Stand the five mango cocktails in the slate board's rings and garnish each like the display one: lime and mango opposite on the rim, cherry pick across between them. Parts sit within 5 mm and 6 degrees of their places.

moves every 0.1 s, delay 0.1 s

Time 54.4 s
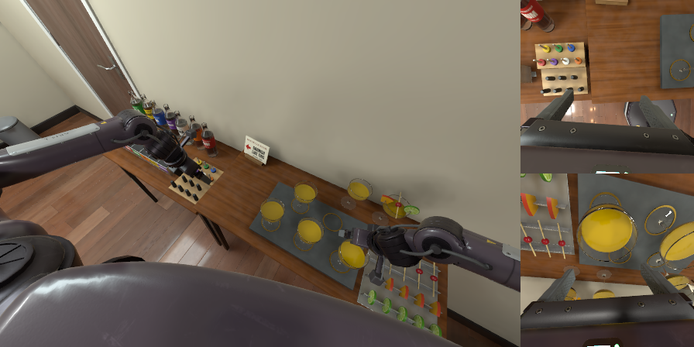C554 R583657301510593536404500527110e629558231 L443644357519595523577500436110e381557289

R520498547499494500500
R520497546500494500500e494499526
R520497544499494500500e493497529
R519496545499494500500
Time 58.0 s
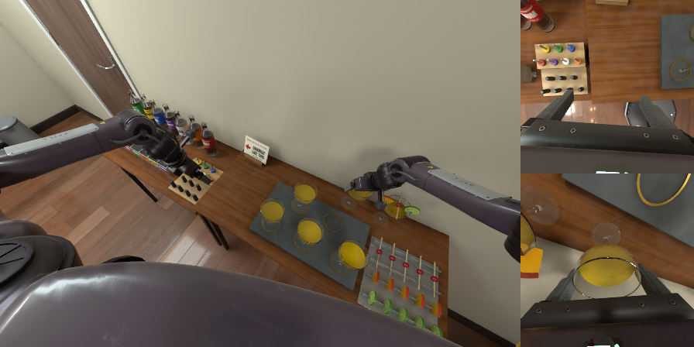C554 R606675355501595532400500504094e611569269 L442644357519596523577500436110e381557288

R500491499
R499483498
R495478493500499500500e507487496
R488479486500498500500e509487494
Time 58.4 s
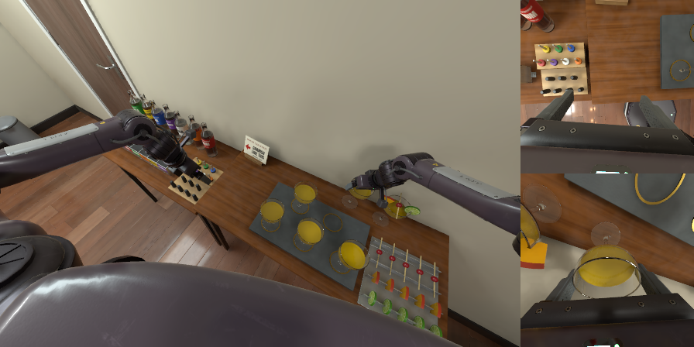C554 R606671354501595532400500504094e612567267 L442644357519596523577500436110e380557287

R480483480501497500500
R474490473500496500500
R471495471500495500500
R470498471500494500500
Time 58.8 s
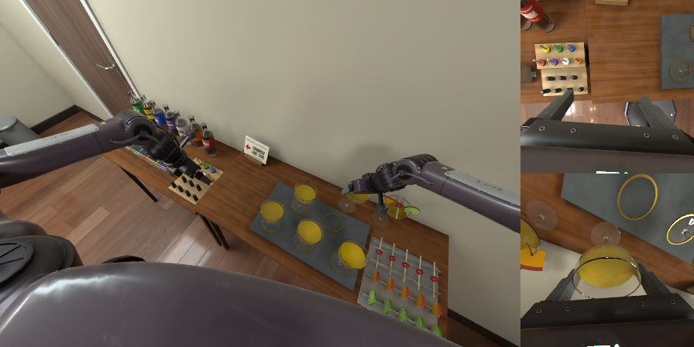C554 R596665346500595532400501499094e618563261 L442645357519596523577500436110e381557288

R471500471500495501500
R472500472500495501500e504499493
R476501476500496500500e502499497
R482502482500497500500e500500500
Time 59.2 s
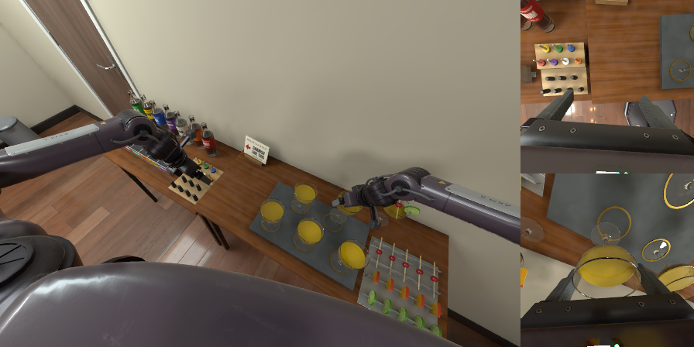C554 R584666334497595532400500491094e621562256 L442644357519596523577500436110e381557288

R490506489e498503502
R496508495e497505503
R499506497
hold
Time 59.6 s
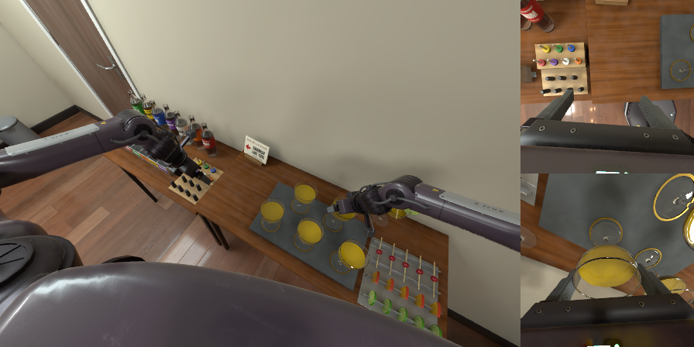C554 R580669330497595532401500489094e621563256 L442644357519596523577500436110e381557288

hold
hold
hold
hold
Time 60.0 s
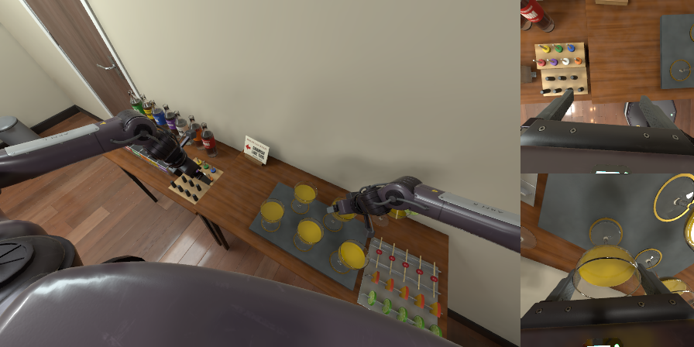C554 R580669330496595532401500489094e621564255 L442645357519596523577500436110e381557288

R500499499
R500500499
R500502498
R500503498
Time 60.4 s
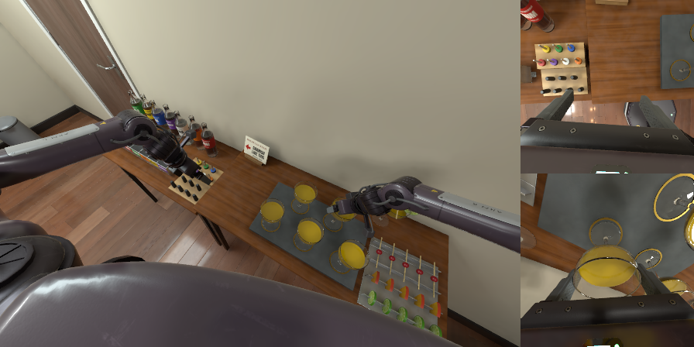C554 R580670330496595532401500489094e621564256 L442645357519596523577500436110e381557288

R500503498
R500503498
hold
hold
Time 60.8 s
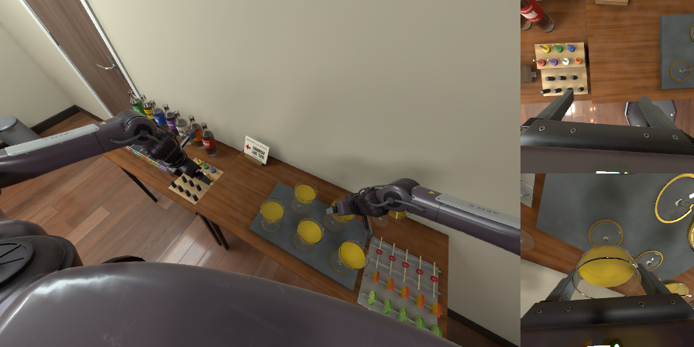C554 R580671330496595532401500489094e620565256 L442645357519596523577500436110e381557288

hold
R500500499500500500508
R500502499
R500504499
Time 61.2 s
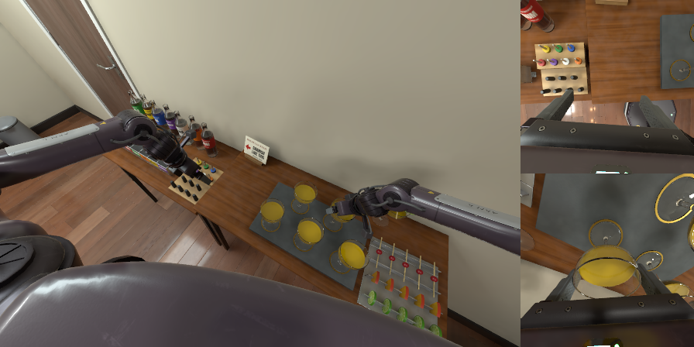C554 R580672330497595532401500489094e620565256 L442645357519596523577500436110e381557288

R501506499500500500510
R501506499500500500504
R500502500500500500510
R500487499
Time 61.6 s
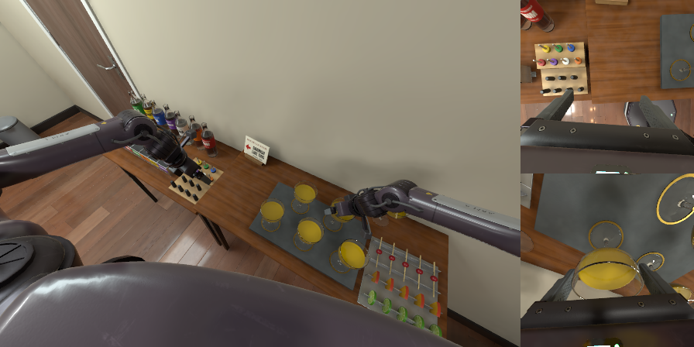C554 R580673330497595532401500489104e620566257 L443645357519596523577500436110e381557289

R500474497500499500460
R501464494500499500460
R502462488499498499460
R506472474497492498460
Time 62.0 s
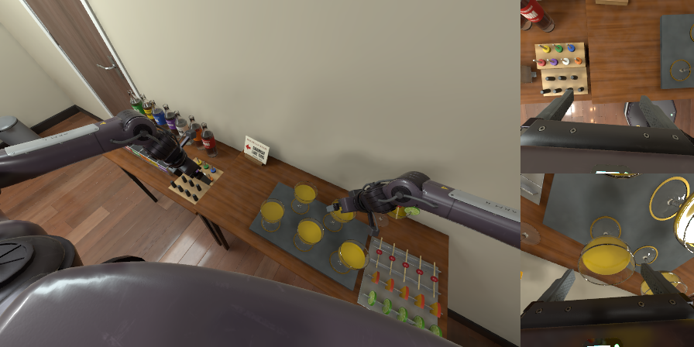C554 R580661329496595532401500488110e622562253 L442645357519596523577500436110e381557288

R510484458496487498460e511486473
R512490449495484497460e512486467
R513491445495483496467
R513492444495483497500
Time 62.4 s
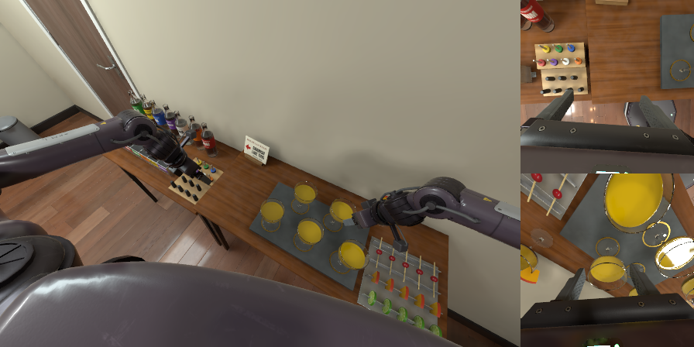C554 R583655314495596526404503471074e627555241 L442645357519596523577500436110e381557288

R512494445495483497500
R512501445494484497500
R512509447494484496500
R511522452495483496500
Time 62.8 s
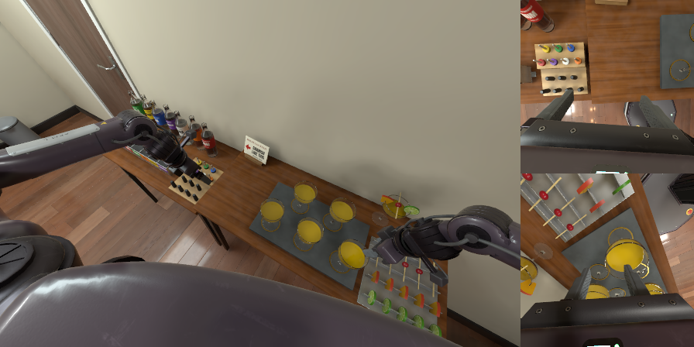C554 R589653287494599516416504445055e630552222 L442645357519596523577500436110e381557289

R509533458494482496500
R509541463494482496500
R508544467495483497500
R507542470495484497500
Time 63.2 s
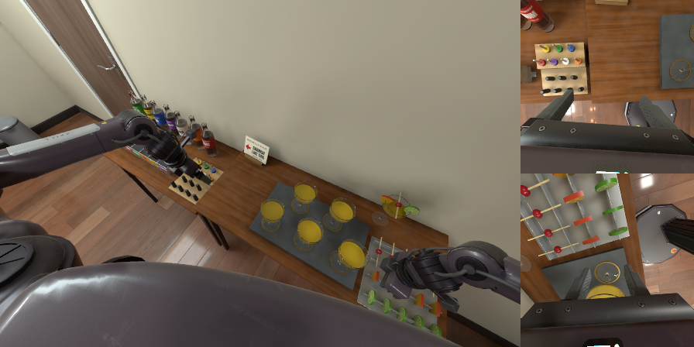C554 R593669270497600506434503425055e629553216 L443645357519596523577500436110e381557289

R507538473496485497500
R505526480497490498500e500507513
R503514488499495498500
R501505495500498499500
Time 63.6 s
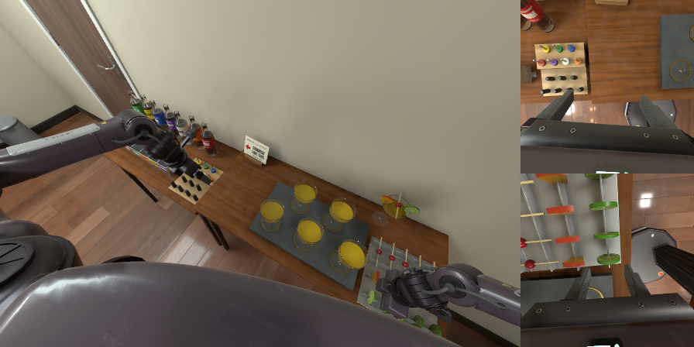C554 R595683260500600500450500414055e629557220 L442645357519596523577500436110e381557289

hold
hold
hold
R501505499
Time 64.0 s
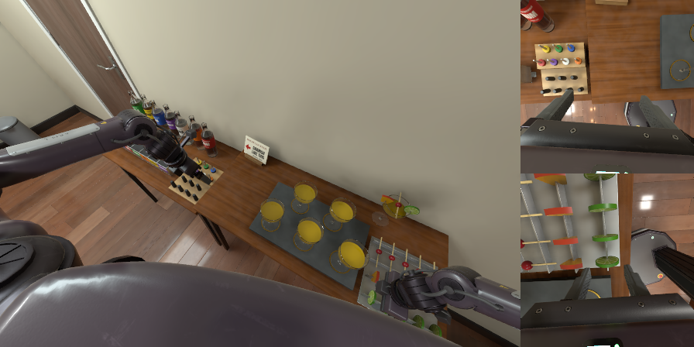C554 R595684259500600500450500413055e629557221 L442644357519596523577500436110e381557289

R502511498
R501516498
R500519499
R500518499
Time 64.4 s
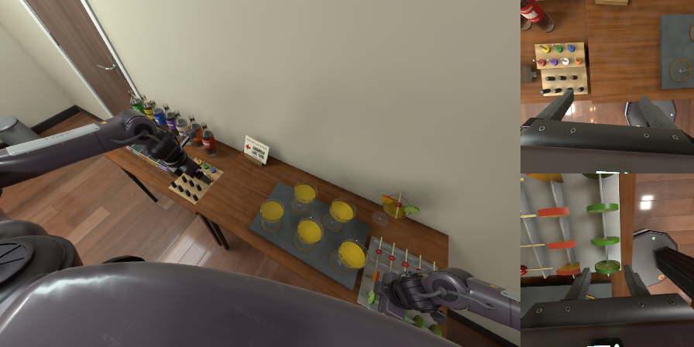C554 R596689259500600500450500413055e629559224 L442644357519596523577500436110e381557289

R500514500
R500508499
hold
hold
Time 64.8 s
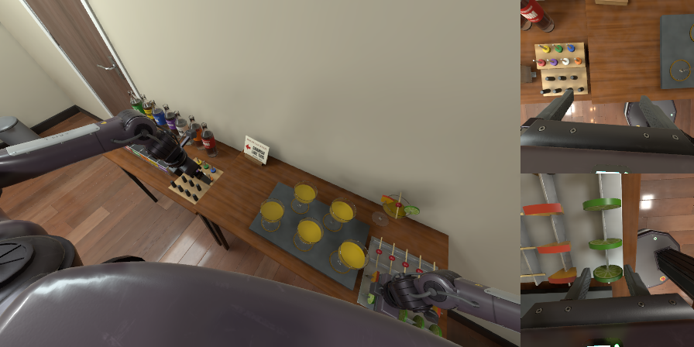C554 R596694259500600500450500413055e628563228 L442645357519596523577500436110e381557289

R500499499500500500497
R500499499500500500496
hold
R500500499500500500497
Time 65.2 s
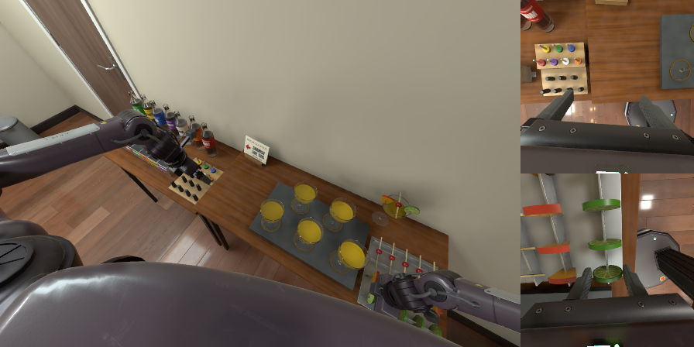C554 R596694259500600500450500413051e628563228 L442644357519596523577500436110e381557289

hold
R500500499500500500497
hold
hold
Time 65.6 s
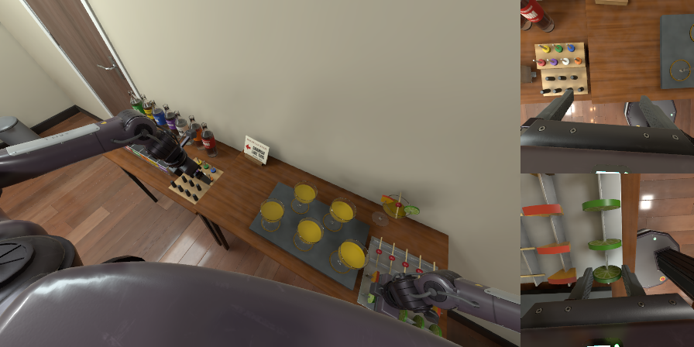C554 R596694259500600500450500413047e628563228 L442645357519596523577500436110e381557289

hold
hold
R500486500
R498472500500499500500
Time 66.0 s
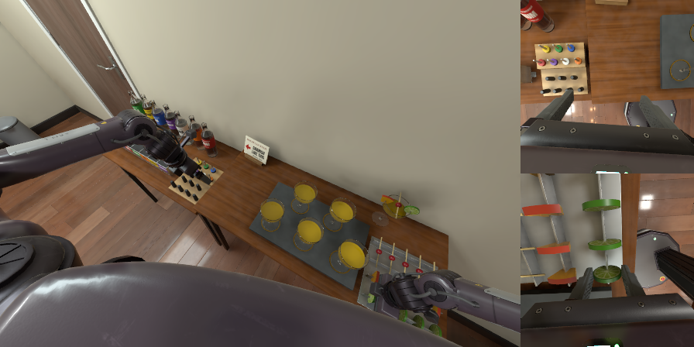C554 R596694259500600500450500413046e628563228 L442645357519596523577500436110e381557289

R488464499501494500500
R476460499500489500500
R467460500500484500500
R461462500500481500500
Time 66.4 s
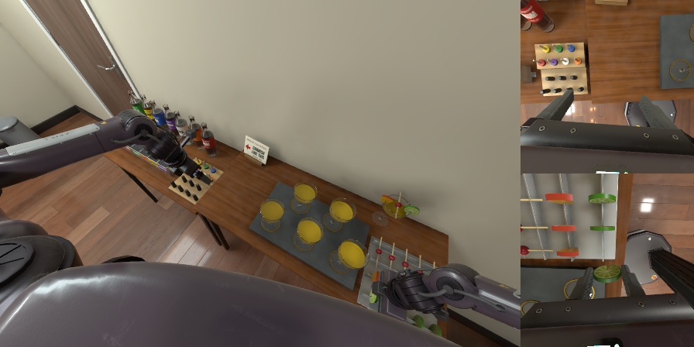C554 R589678259500600500461500408046e629557220 L442644357519596523577500436110e381557289

R458464501500480500500
R457465504500480500500
R456470508500479500500
R454475513500478500500
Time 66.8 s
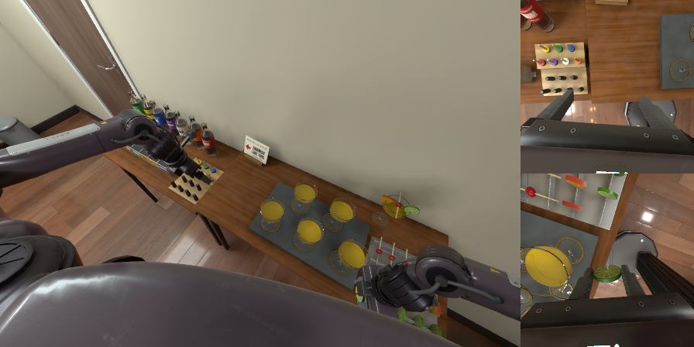C554 R571662261500600500490500400046e629557226 L443645357519596523577500436110e381557289

R454483521500478500500
R455490527499479500500e469510577
R456495532499480500500e462502574
R457498534500480500500e458494566
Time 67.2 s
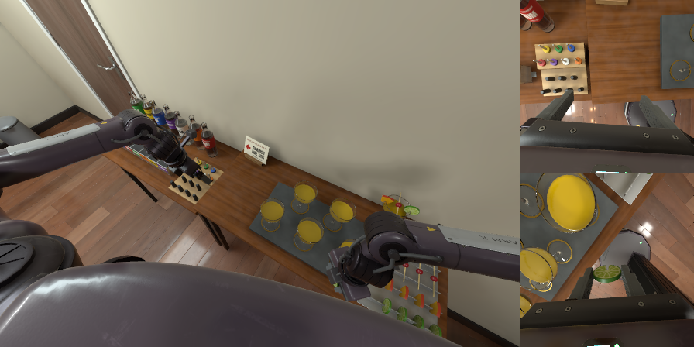C554 R553656270500600500519500402046e622562255 L443645357519596523577500436110e381557289

R459499535500479500500e456489556
R463499538500479500500e458487545
R467500542501479501500e463490533
R472500545501480501500
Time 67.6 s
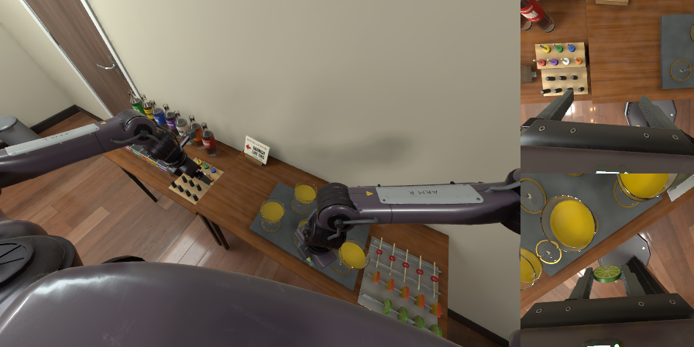C554 R534655288501600499552499415046e604558280 L443645357519596523577500436110e381557288

R478500548500480501500
R483501550500480500500
R485501549501481500500
R487500545501483501500
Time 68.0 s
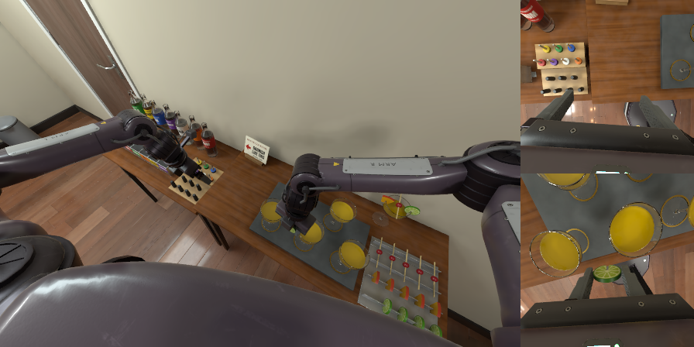C554 R525656310500600499575499434046e590556289 L443644357519596523577500436110e381557288

R491500531501488501500
R496499517501493500500
R500499506
R501499501501499500500
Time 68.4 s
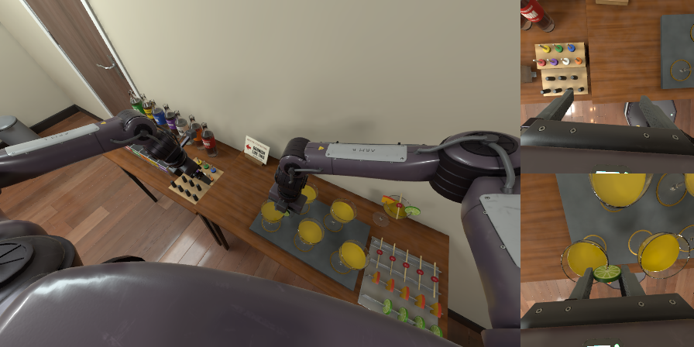C554 R522656323500600500585500447046e582555293 L443645357519596523577500436110e382557288

hold
hold
hold
hold
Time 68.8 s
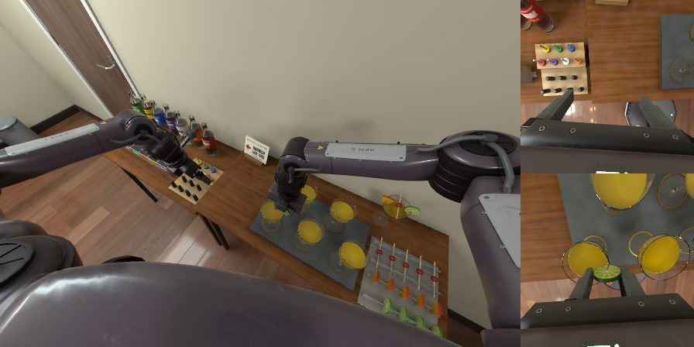C554 R522656323500600500585500447046e582555293 L443644357519596523577500436110e381557288

R501500498
hold
hold
hold
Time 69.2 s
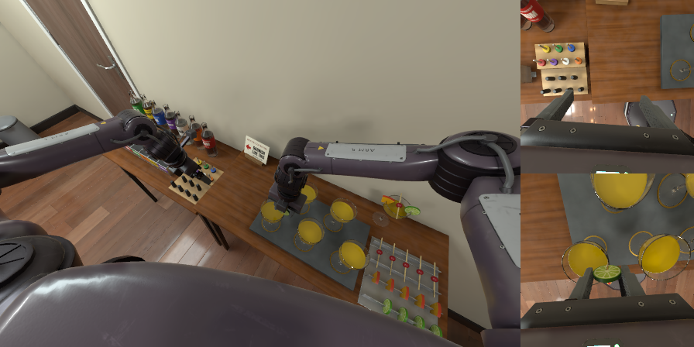C554 R522656323500600500585500447046e582555293 L443644357519596523577500436110e381557288

R502502498
R503504497499500500500
R503506498
R501508498
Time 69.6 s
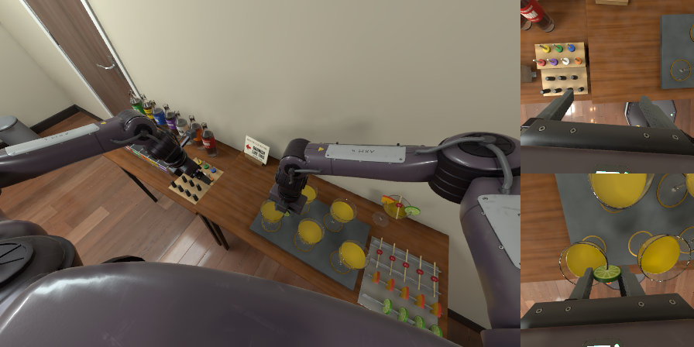C554 R522657323500600500585500447046e582555293 L443644357519596523577500436110e381557288

R501510498
R501510498e496502501
R501508498
R501506499501500500509
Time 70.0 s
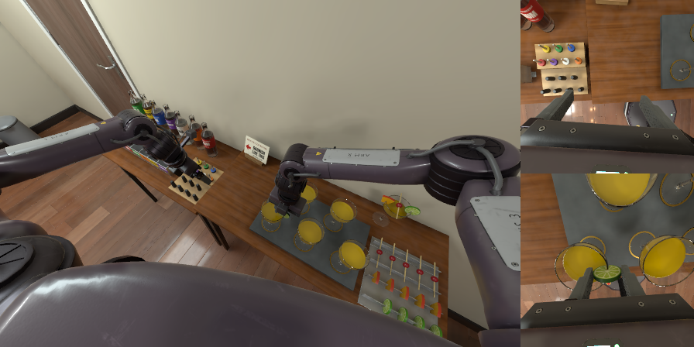C554 R522662322500600499585500447046e581557293 L443644357519596523577500436110e381557288

hold
hold
hold
R501497498
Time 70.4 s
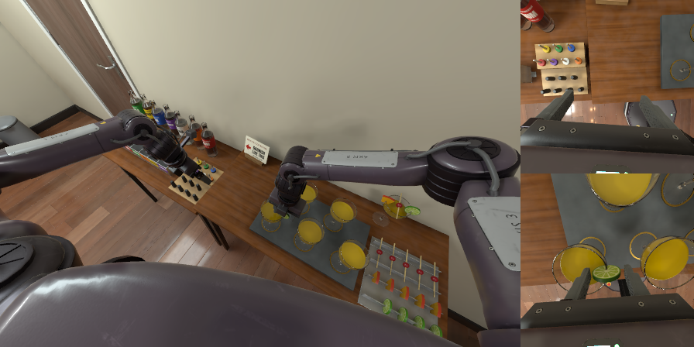C554 R522663322500600500585500447055e581558293 L443644357519596523577500436110e381557288

R501487498
R502477498500500500497
R507473496500503500500
R515475491500506500500
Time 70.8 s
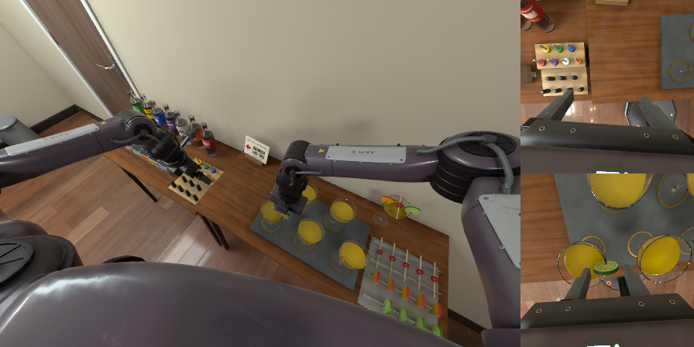C554 R523657322500600500585500447055e582555293 L443644357519596523577500436110e381557288

R527485483499511500500
R539494477499515501500
R545499473500518500500
R546499472500519500500
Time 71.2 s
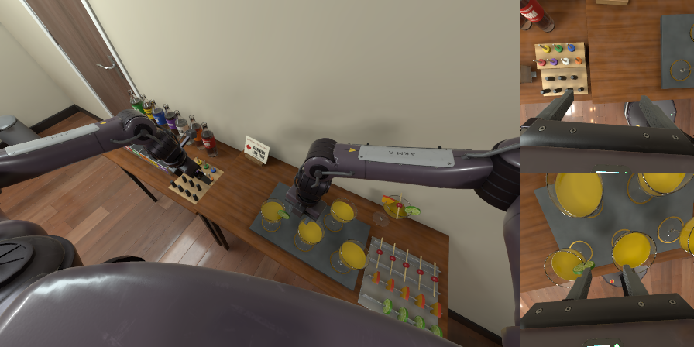C554 R536651315500600500573500432052e595552287 L443644357519595523577500436110e382557288

R546499472500519500500e538496468
R545499473500519500500
R544498473500518500500
R545499473499518500500
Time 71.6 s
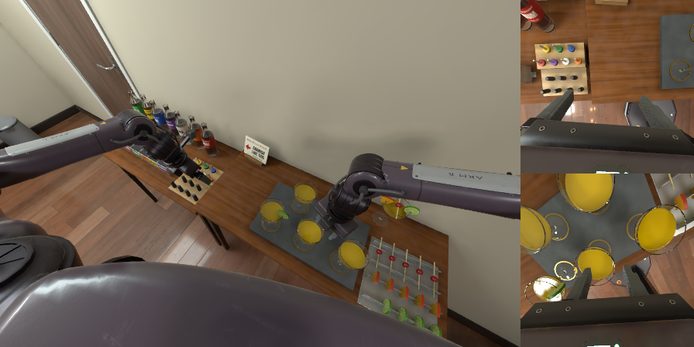C554 R555651303499600500551500414052e612551272 L442645357519596523577500436110e381557288

R546499473499520500500
R546499473500520500500
R546499472500519499500
R545500473500518499500
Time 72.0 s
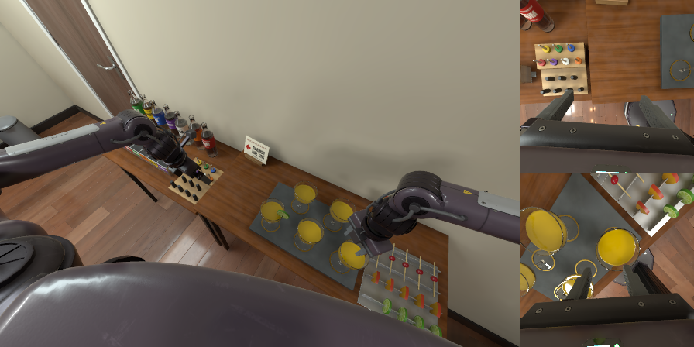C554 R575651291499600500523500403052e625551250 L442645357519596523577500436110e381557288

R544505474500518500500
R541512475500518500500
R534525479499520500500
R526538484500522500500
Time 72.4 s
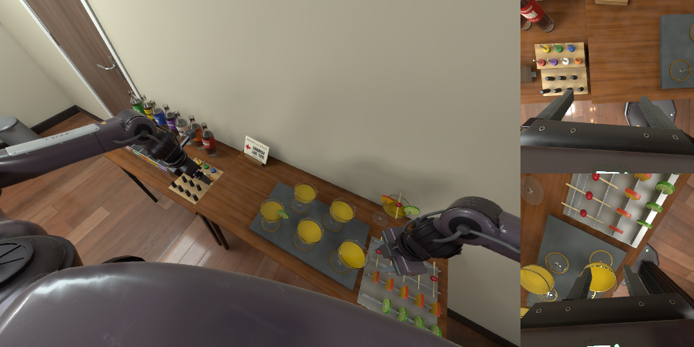C554 R591653281499600500499500400052e630551227 L442645357519596523577500436110e381557289

R520545488500521499500e500506504
R516547491500519499500e499508514
R513545493500518500500
R511541491500516500500
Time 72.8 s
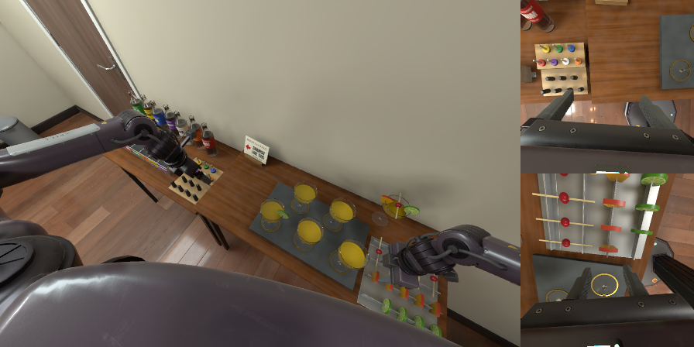C554 R602675275500600499465499406052e629554227 L442645357519596523577500436110e381557289

R508528493501511500500e498513506
R504515496501506500500
R501505498
hold
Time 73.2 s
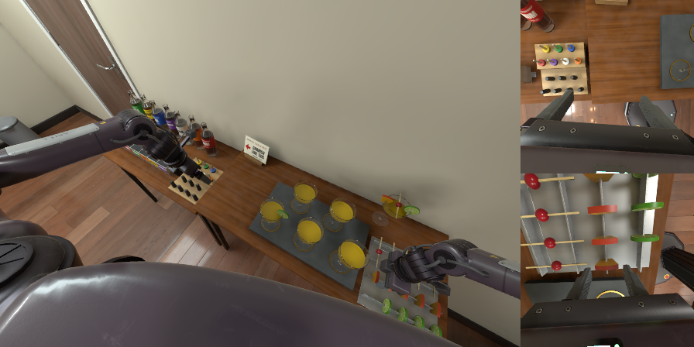C554 R604685273500600499452499413052e629559230 L442644357519596523577500436110e381557288

hold
hold
hold
hold
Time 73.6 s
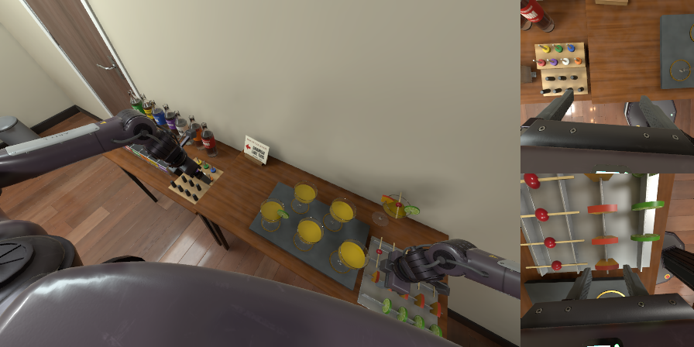C554 R605685273500600500451500413052e629559230 L442644357519596523577500436110e381557289

hold
hold
R499503500500501500500
R499507501
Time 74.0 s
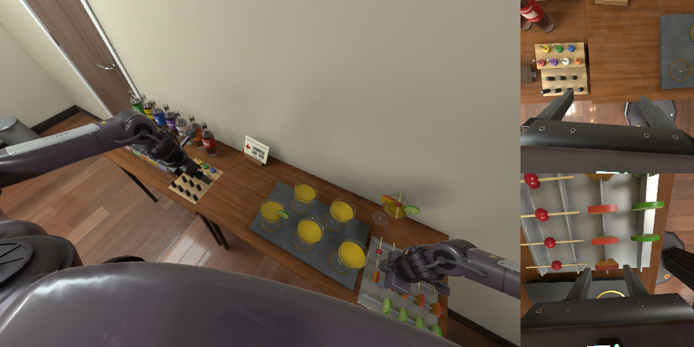C554 R605685273500600500451500413052e629559230 L442644357519596523577500436110e381557289

R499510500
R499512499
R500511499
R500509499
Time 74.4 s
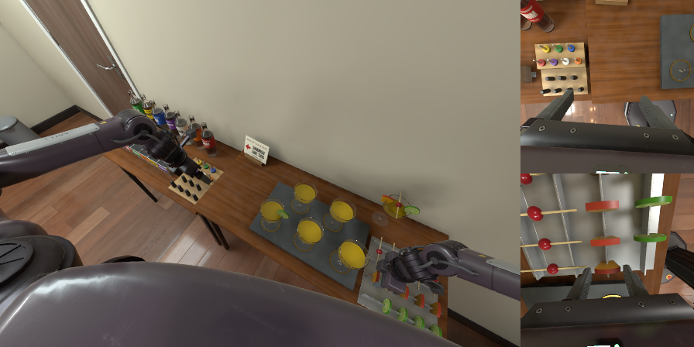C554 R604690274500600500451500413052e628561233 L442644357519596523577500436110e381557288

R500505499
hold
hold
R500499499500500499497
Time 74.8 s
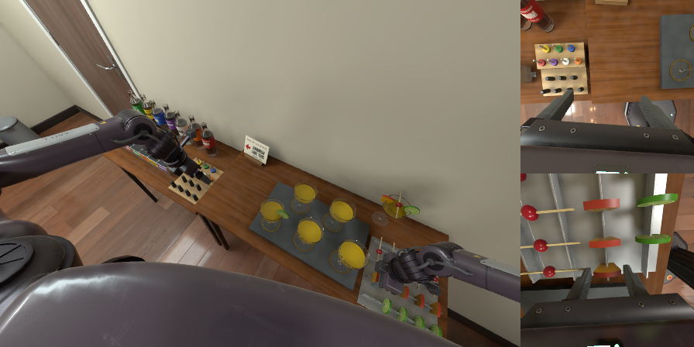C554 R604692274500600500451500413052e628563234 L442644357519596523577500436110e381557288

R500499499500500499496
hold
hold
R500500499500500500497
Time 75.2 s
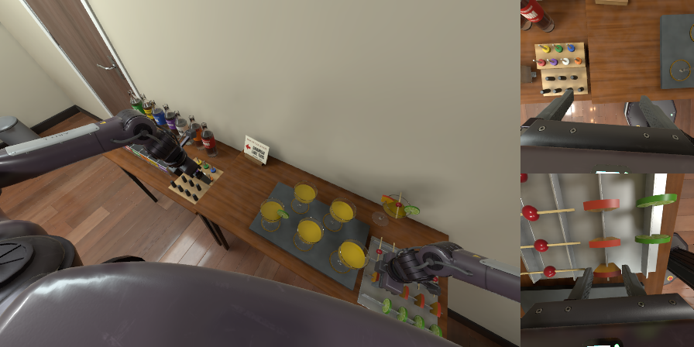C554 R604692274501600500451500413048e628563234 L442644357519596523577500436110e381557288

hold
R499500499500500500497
hold
R500499499
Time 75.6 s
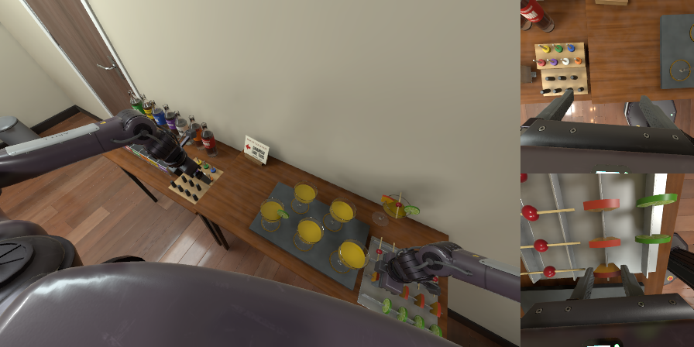C554 R604692274501600499451500413044e627563234 L442644357519596523577500436110e381557289

hold
hold
R500500499501500500497
R500500499501500500496
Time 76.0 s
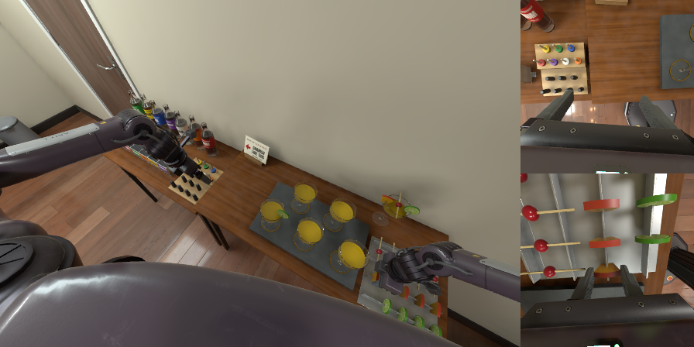C554 R604692274500600500451500413042e628563234 L442644357519596523577500436110e381557288

R500499499500500500509
R499499499500500500497
hold
R500500499
